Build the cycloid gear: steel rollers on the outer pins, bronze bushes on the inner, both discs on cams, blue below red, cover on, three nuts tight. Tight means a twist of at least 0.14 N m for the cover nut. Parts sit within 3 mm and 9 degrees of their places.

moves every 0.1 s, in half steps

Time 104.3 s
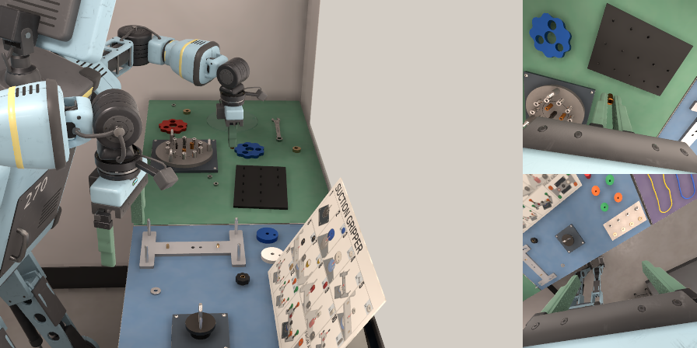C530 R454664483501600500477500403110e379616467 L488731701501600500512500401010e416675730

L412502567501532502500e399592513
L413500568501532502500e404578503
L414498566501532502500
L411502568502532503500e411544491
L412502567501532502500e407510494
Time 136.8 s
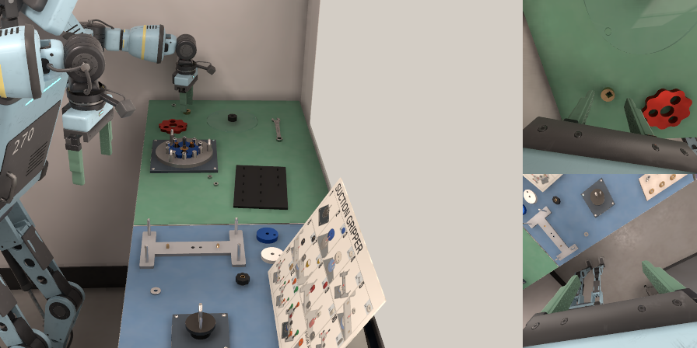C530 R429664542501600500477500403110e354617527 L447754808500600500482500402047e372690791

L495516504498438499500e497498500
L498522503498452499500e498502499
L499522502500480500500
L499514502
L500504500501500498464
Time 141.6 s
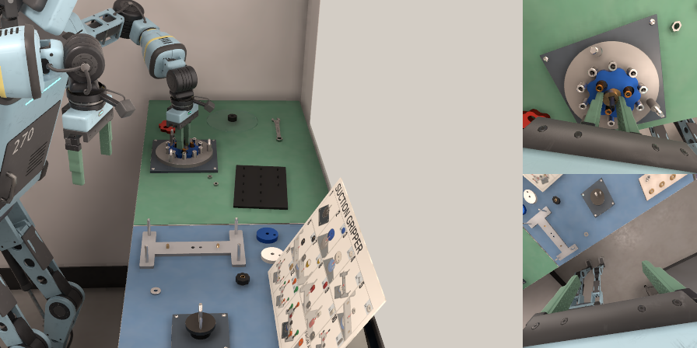C530 R429664542501600500477500403110e354617527 L452751731500600500458500409024e404671785

L500502500499500502514
L500502500499500502505
hold
hold
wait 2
L500476500
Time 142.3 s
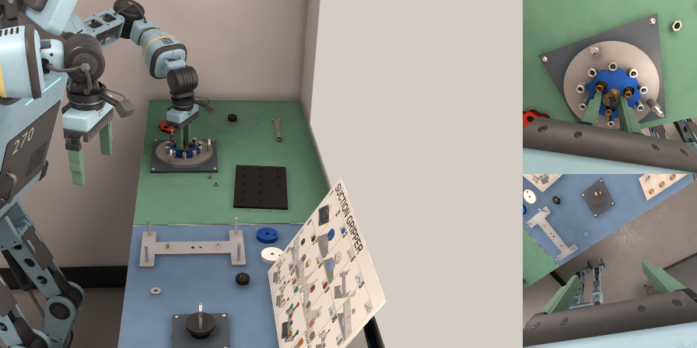C530 R429664542501600500477500403110e354617527 L452751731500600500458499409029e404671785

L499450502501500498540
L499432509501500498540
L494430523500502500540
L486452551499504502540
L479478581502504501540
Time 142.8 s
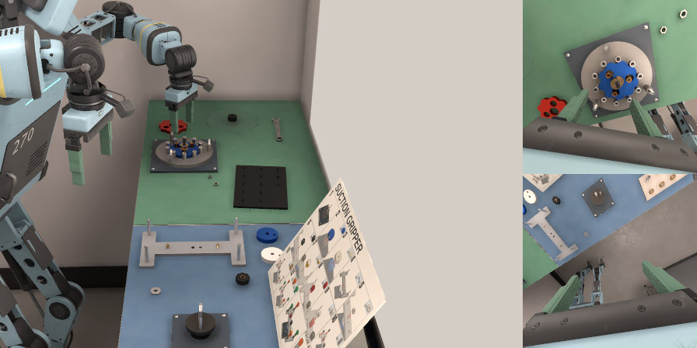C530 R429664542501600500477500403110e354617527 L451735736500600499457500410080e394674789

L474494599502506501529
L472500602502508501500e413556512
L471502604502506501500e418546506
L471506604502506501500e427540500
L473522601502506501500e436532497
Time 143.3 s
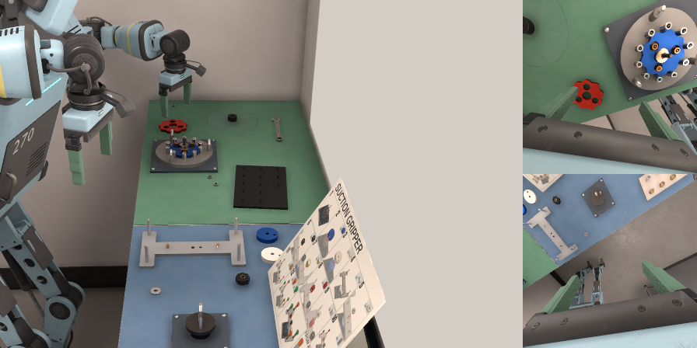C530 R429664542501600500477500403110e354617527 L443735764500600499451499413109e371689792

L474542592503506500500
L482564568503506500500
L489578544
L495566521
L498544506
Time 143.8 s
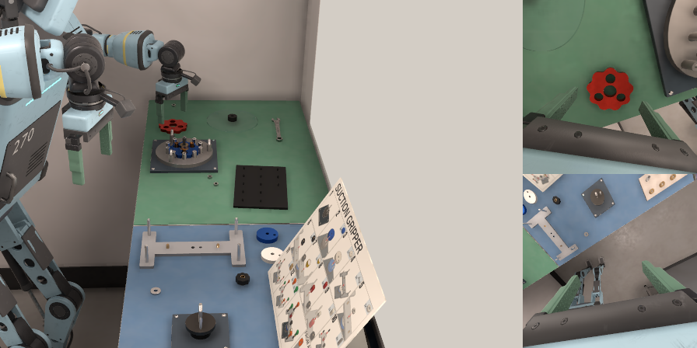C530 R429664542501600500477500403110e354617527 L439751780500600500448500415109e362694790

L499522502
hold
hold
hold
L501512498
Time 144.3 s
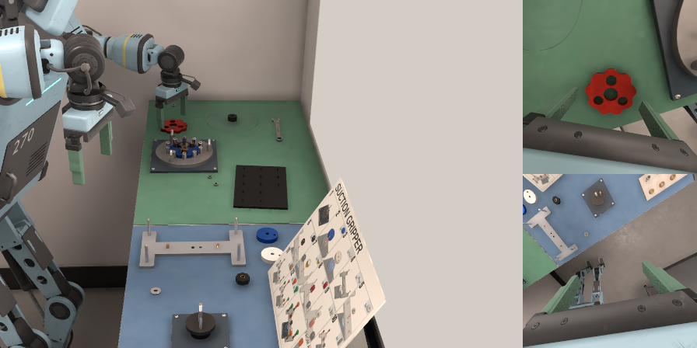C530 R429664542501600500477500403110e354617527 L438754780500600500448500415109e362694790

L504522498
L503522500
L500518500
L500510500
hold
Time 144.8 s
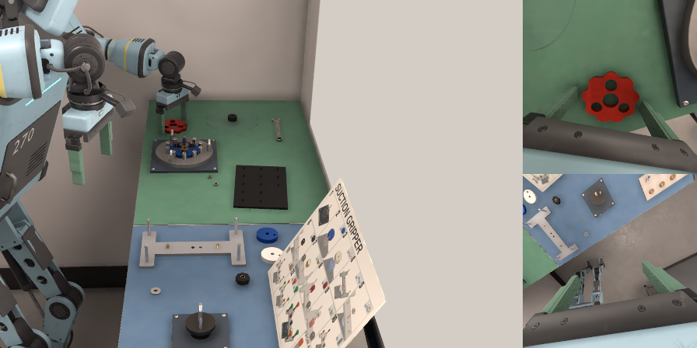C530 R429664542501600500477500403110e354617527 L439759780500600500448500415109e363694790

hold
L500500500500500500460
L500500500500500500460
L500500500500500500460
L500500500500500500460
L500500500500500500490
L500500500500500500490
L500500500500500500490
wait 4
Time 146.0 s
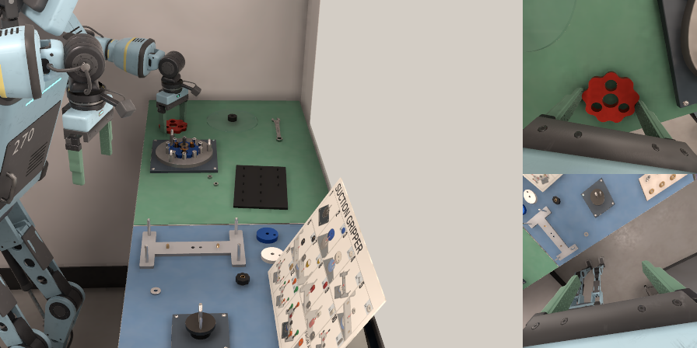C530 R429664542501600500477500403110e354617527 L439759780500600500448500415092e363694790

L501480498
L501456496
L504432488500494500500
L506418477500486500500e512486504
L513420458500476500500
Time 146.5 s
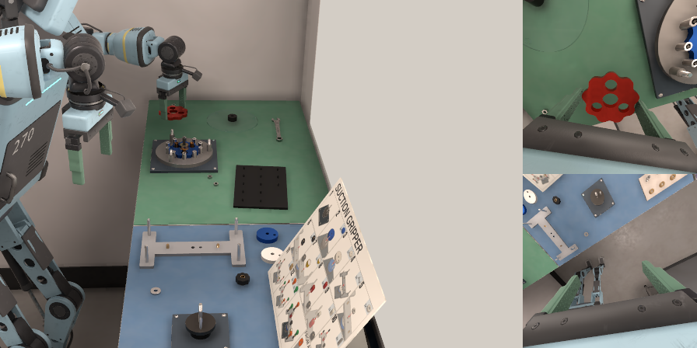C530 R429664542501600500477500403110e354617527 L440743776500600500455500411092e363693791

L518434439499466502500
L523454426499458502500
L526472415498452499500
L526488408498450499500
L525496405498448499500
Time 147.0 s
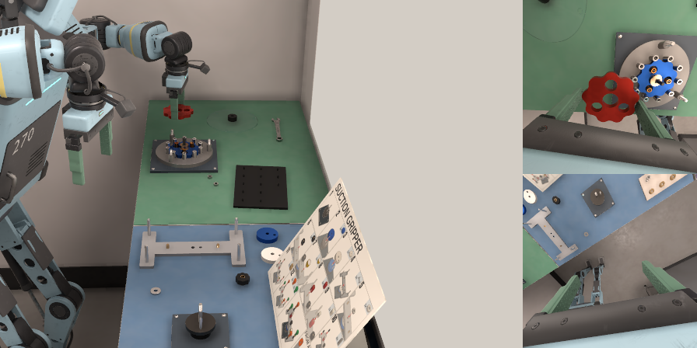C530 R429664542501600500477500403110e354617527 L446734754500600500496500400092e378686792

L527498406498448499500
L526502408497448500500
L523512416497452500500
L519524428498460499500
L511538456498476499500
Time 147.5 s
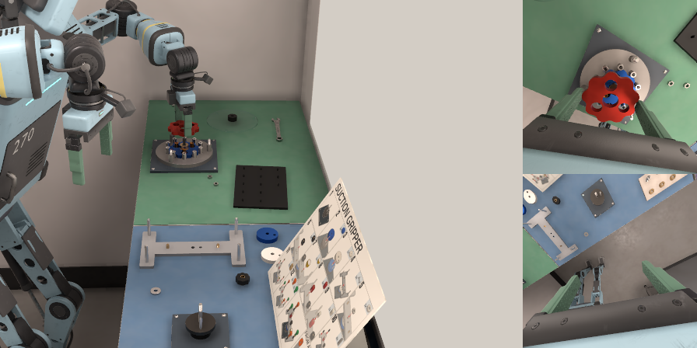C530 R429664542501600500477500403110e354617527 L452737731500600500538500407092e399670787

L504548483498490499500
L502546497
L502534501
L500520500
L500506500500500500500
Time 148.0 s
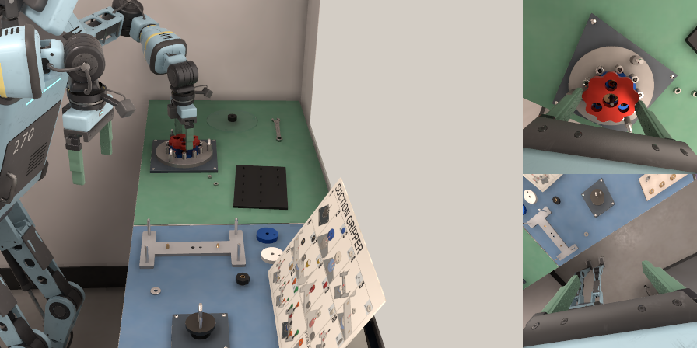C530 R429664542501600500477500403110e354617527 L453747730500600500540500408092e403669785

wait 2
L500500500
L501502498
L500506497
L498508499e501504498
L500508500e500508500
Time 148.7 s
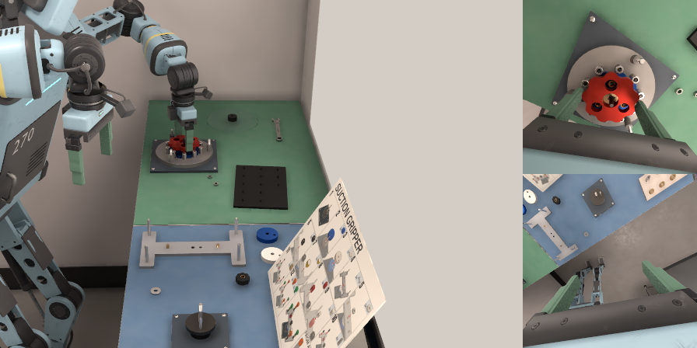C530 R429664542501600500477500403110e354617527 L453748730500600500540500408092e404669785

L500510500
L500514500
L502516501
hold
hold
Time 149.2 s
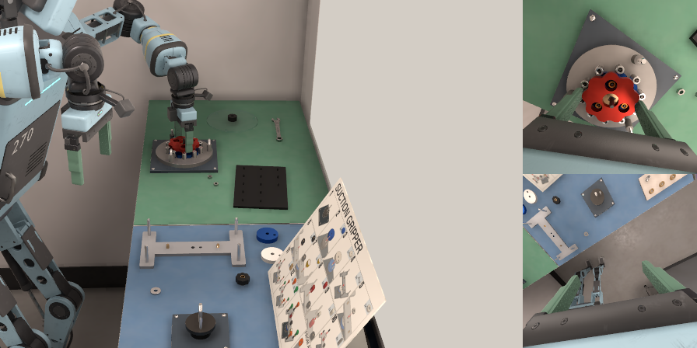C530 R429664542501600500477500403110e354617527 L453749730500600500540500408092e404669785

hold
hold
L502506501
L502498501
L502496501
L500494500
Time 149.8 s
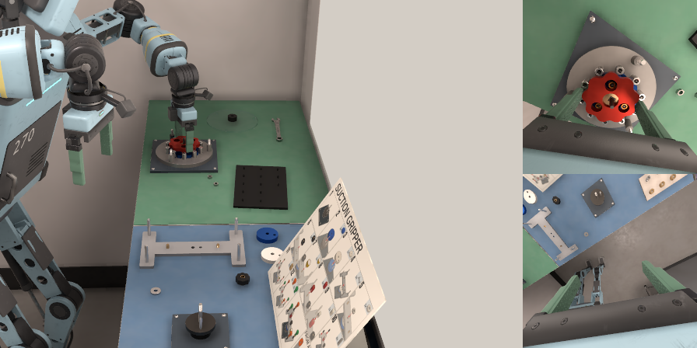C530 R429664542501600500477500403110e354617527 L453748731500600500540500408092e404670785

L498494499500498500500
hold
L501504498
L500508500
L500512500
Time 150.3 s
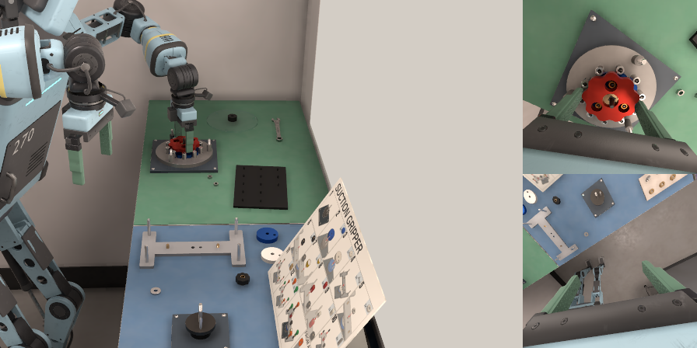C530 R429664542501600500477500403110e354617527 L453749730500600500541500409092e404669785

L500514500
hold
hold
hold
hold
L500504500
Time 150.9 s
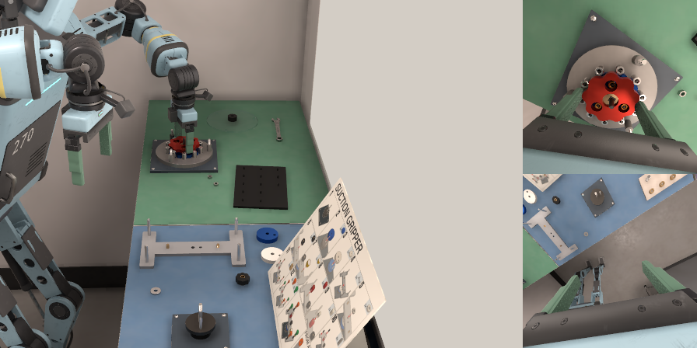C530 R429665542501600500477500403110e354617527 L453749730499600502541502409092e406669784

L500496500
L500494500
L500494500
L500494500
L500498500
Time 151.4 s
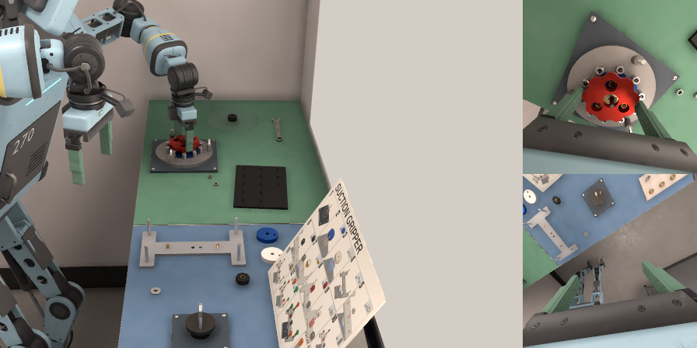C530 R429664542501600500477500403110e354617527 L453748730500600500541500409092e404670785

L500504500
L500510500
L500512500
L500514500
hold
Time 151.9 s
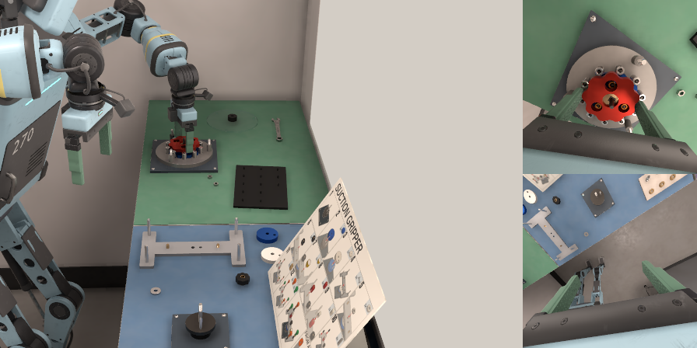C530 R429664542501600500477500403110e354617527 L453749730500600501541501409092e405669784

hold
hold
hold
L500506500
L500500500497500498514
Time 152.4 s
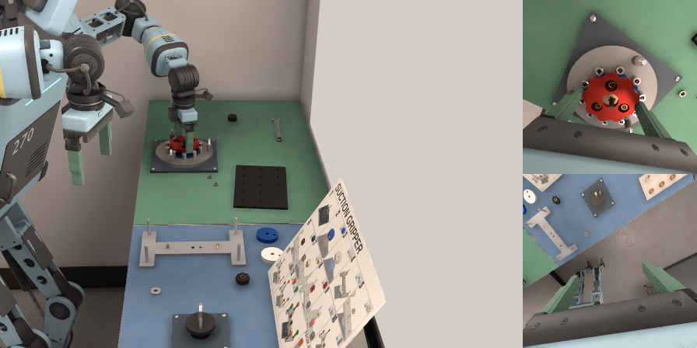C530 R429665542501600500477500403110e354617527 L453749730499600502541502409092e405669784

L500500500497500498505
hold
hold
hold
hold
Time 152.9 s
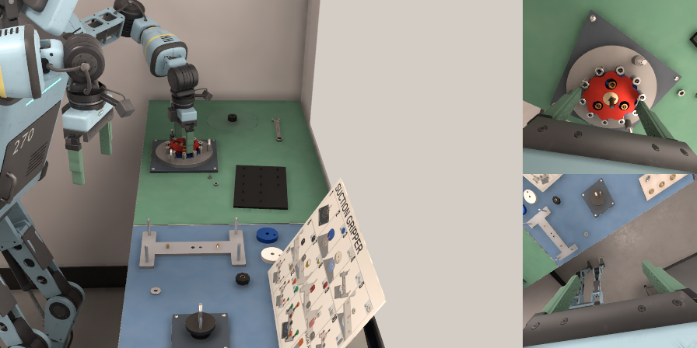C530 R429664542501600500477500403110e354617527 L453749730500600500541500409097e404669785

L500478500
L502454501500500500460
L506438512500500500460
L513434526500498500460
L527454548500498500464
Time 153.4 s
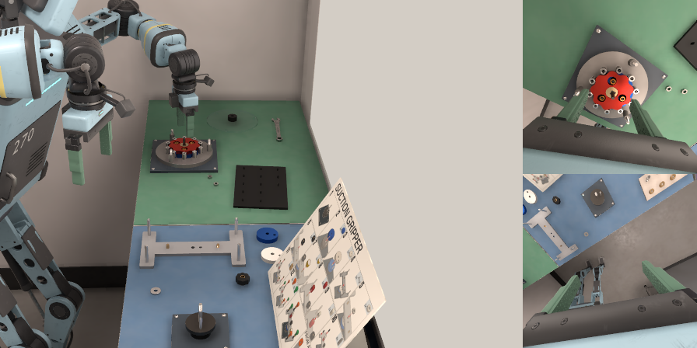C530 R429664542501600500477500403110e354617527 L454736733501600500541500409066e400670787

L538480571
L545496586
L547500590502498501500
L546502591
L547500590
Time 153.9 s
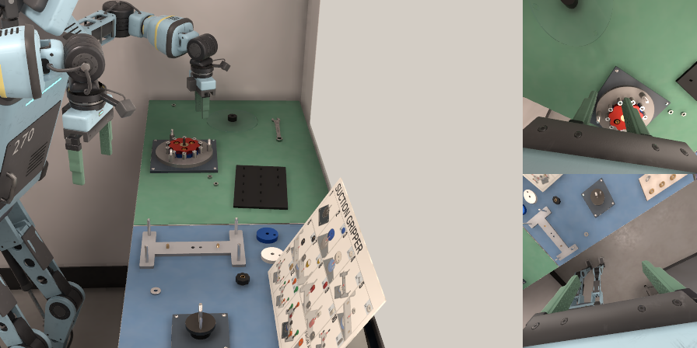C530 R429664542501600500477500403110e354617527 L466734755500600499542500409045e397672788

L545500588501498498500
L547502590
L547502590503498500500
L545504588e533482484
Re500502500 L543518584e541488480
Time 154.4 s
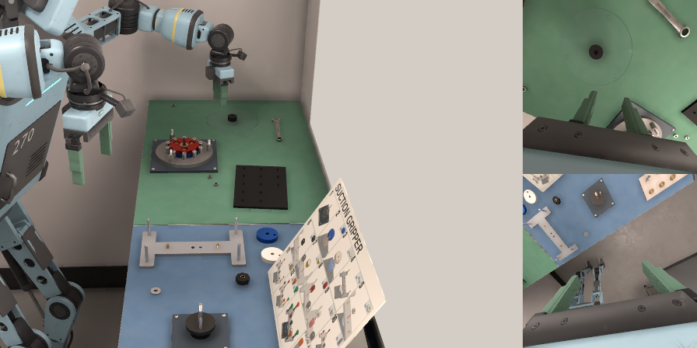C530 R429664542501600500477500403110e354617527 L477734777500600499544499410045e403668786

L541536578502498501500e550494471
L531556556
L519574535
L509562519501500498500
L504540505
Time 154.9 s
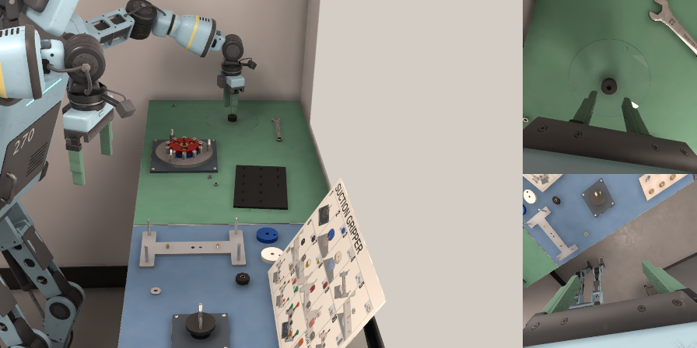C530 R429665542501600500477500403110e354617527 L486748793499600499544500410045e414669779

L499520502
hold
hold
hold
L507508505
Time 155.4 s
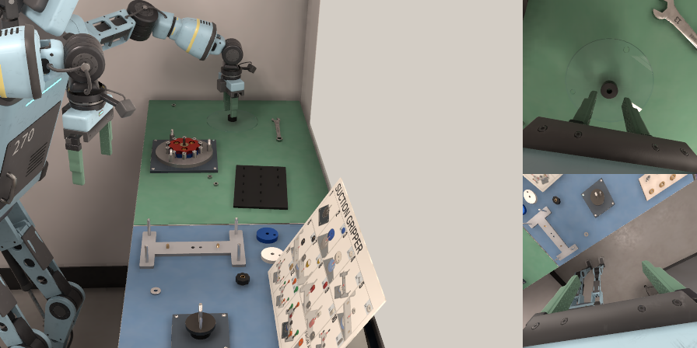C530 R429664542501600500477500403110e354617527 L486751794500600500545500410045e415670779

L512514511e524500483
L509518509e522498483
L505518503
L500520503
L500518500
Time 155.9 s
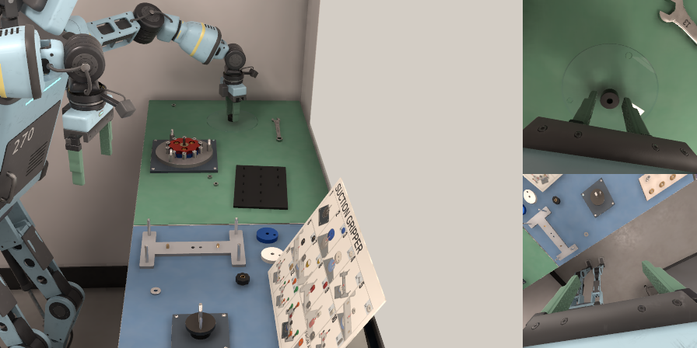C530 R429665542501600500477500403110e354617527 L487756795500600500545500410045e419671776

L500510500
L500502500
hold
hold
L500500500500500500460
L500500500500500500460
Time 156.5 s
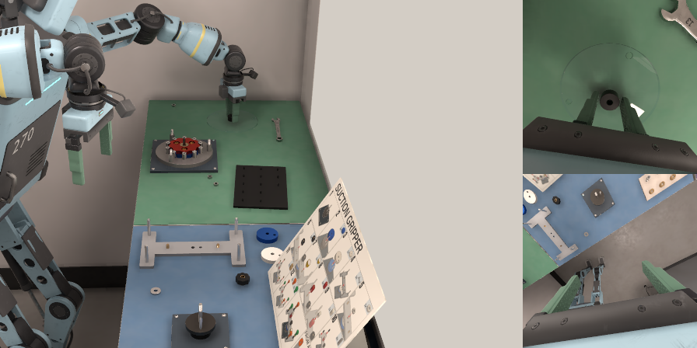C530 R429664542501600500477500403110e354617527 L487757795500600500544500410038e420671775

L500500500500500500461
hold
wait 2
L500478500
L500454497
L495430487
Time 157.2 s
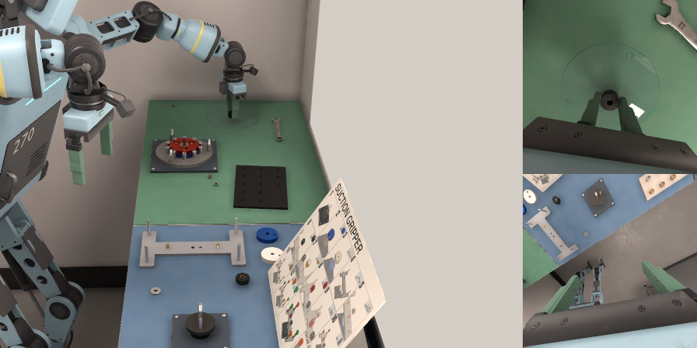C530 R429664542501600500477500403110e354617527 L487752795500600500544500410031e418669777

L487416476500502500500
L478416458500504500500
L469432439500506500500
L463454425500506500500
L458472417499506502500
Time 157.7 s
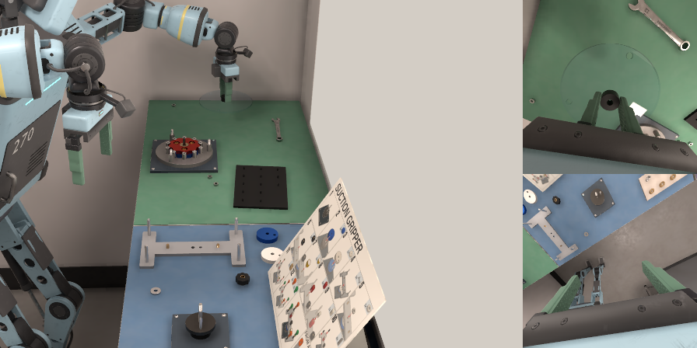C530 R429664542501600500477500403110e354617527 L480733782501600501541500409031e404665784

L455486414499508502500
L455496412499508502500
L453500410499506502500
L455500412497506500500
L455500412497508500500
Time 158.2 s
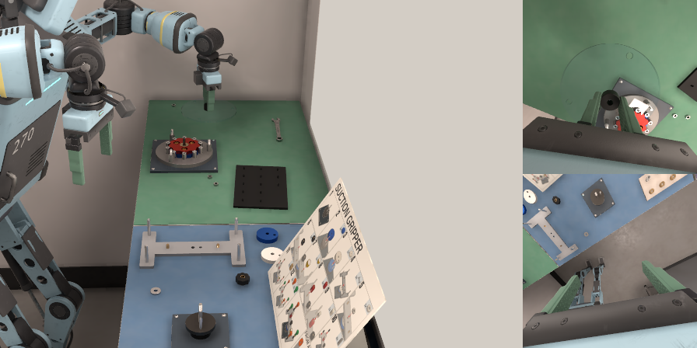C530 R429664542501600500477500403110e354617527 L468732758500600500535500406031e397670788

L453500410499508502500
L453498410499508502500
L456500413498508499500
L459514422497506500500
L465526436499506502500
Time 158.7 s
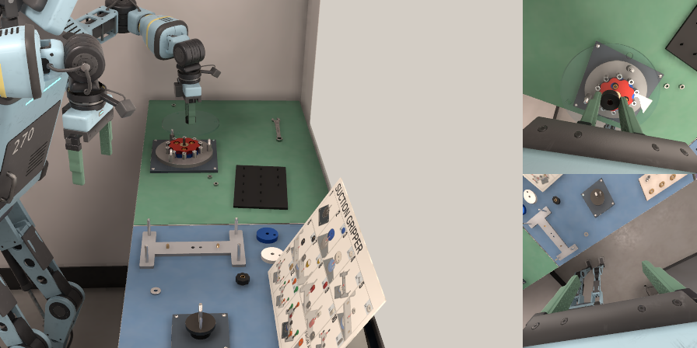C530 R429664542501600500477500403110e354617527 L457732737501600500529500404031e400667787

L479534461
L492532484
L498520496
L498506499
hold
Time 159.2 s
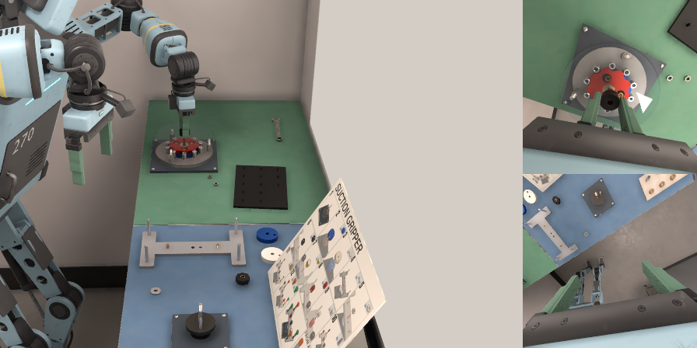C530 R429664542501600500477500403110e354617527 L453739730500600500527500404031e403665785

hold
L500508500
L500516500
L500518500
L500514500
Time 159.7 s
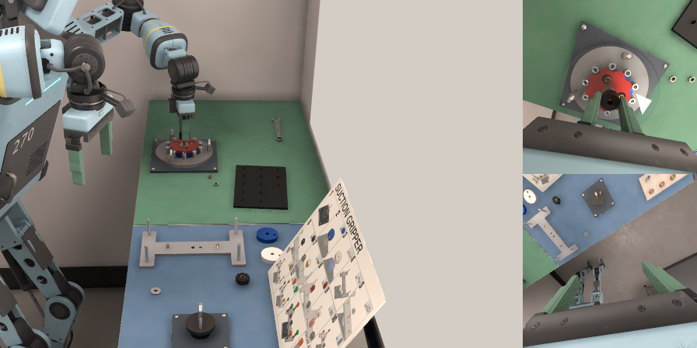C530 R429664542501600500477500403110e354617527 L453742730500600500527500404031e404665784

L500508500
hold
hold
L500506500
L500512500
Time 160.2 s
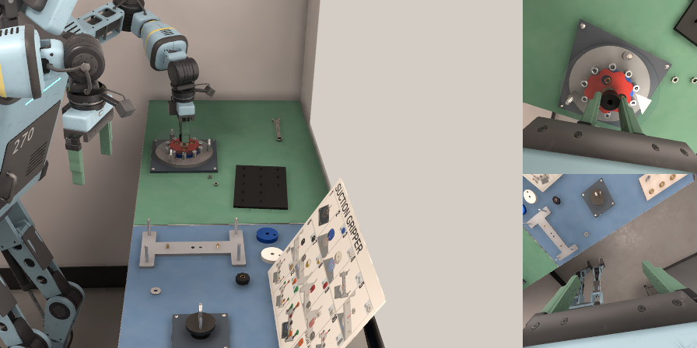C530 R429664542501600500477500403110e354617527 L453744730500600500527500404031e405664784

L500514500
L500512500
L500508500
hold
hold
L500504500499502502514
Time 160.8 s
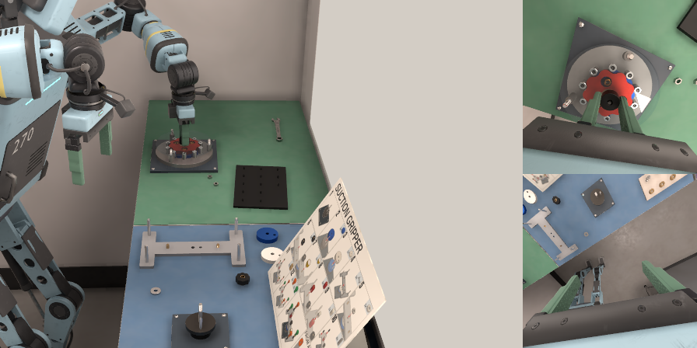C530 R429664542501600500477500403110e354617527 L453746729500600501527500404031e406664784

L500504500499502502511
hold
L500500500
hold
hold
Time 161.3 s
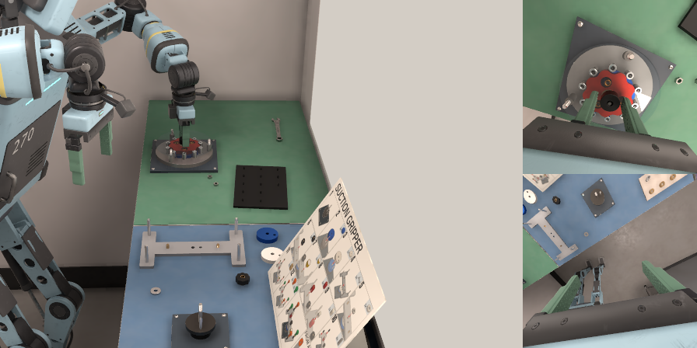C530 R429664542501600500477500403110e354617527 L453747730500600500526500403042e406664784

hold
L500478500
L501458498500498500484
L512452484500496500500
L523460467500494500500
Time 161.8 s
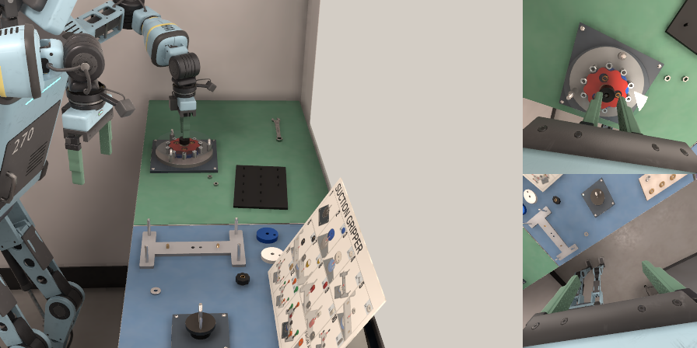C530 R429664542501600500477500403110e354617527 L454739728500600500527500404027e406663784

L539476449500492500500e560454457
L548494431500488500500
L554504423500486500500
L554508423500488500500
L550524425498488499500
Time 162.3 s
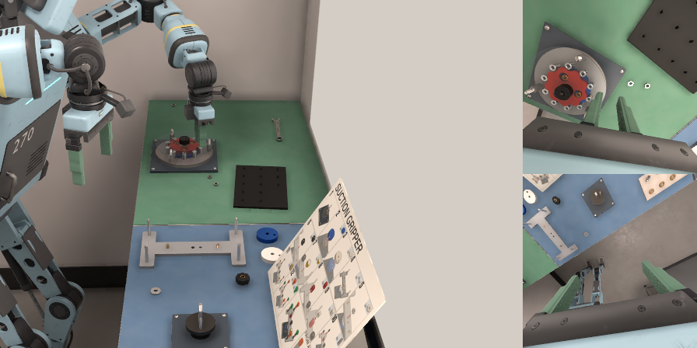C530 R429665542501600500477500403110e354616527 L469738708500600501538501408026e426650766

L545546434498488499500
L532564454500492500500
L518572474498496499500
L509560491498498499500
L503536500
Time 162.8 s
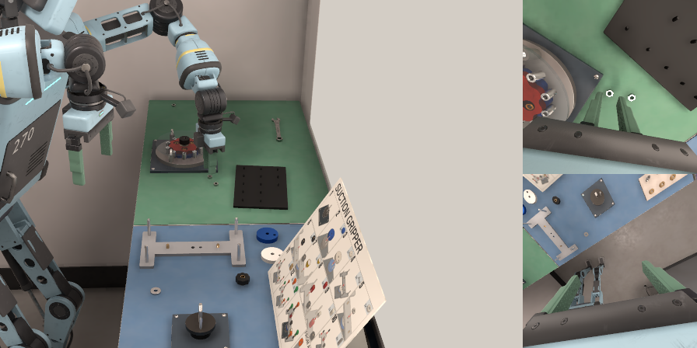C530 R429664542501600500477500403110e354617527 L475753699500600500544500410026e438655751

L499516502
L500506500
hold
hold
L502508501500498500500
